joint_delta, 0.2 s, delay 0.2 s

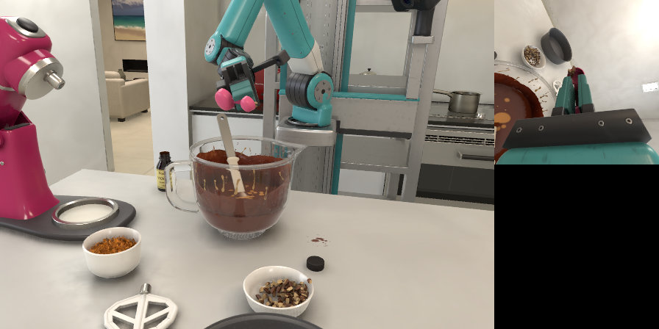R joints 44 22 137 -67 -18 47, 660 -189 299, 91 34 -23, 32 -24 92, 9. Torso joints 775. Camera 1377 -13 418, -92 -22 -32, -23 97 1

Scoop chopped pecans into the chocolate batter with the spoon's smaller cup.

R358466395768584719491
